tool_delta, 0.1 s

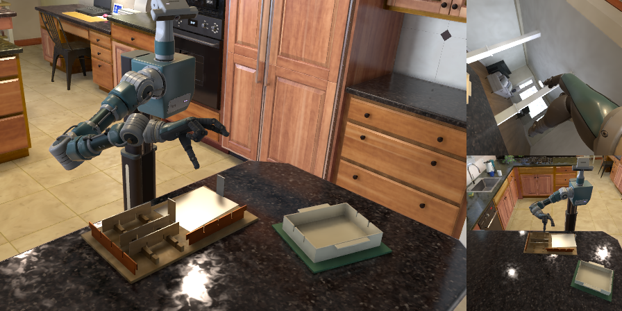R -31 543 1168, 73 46 -50, 62 -76 20, 96, tips 15 -12 123, 23 106 124, 6 106 125, -10 40 66, -21 39 60. Base. Camera 1804, 3 43 90, 100 -6 0

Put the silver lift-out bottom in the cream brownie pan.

R544449506514528493500t500500500i499500500m499500500r500500500l500500500
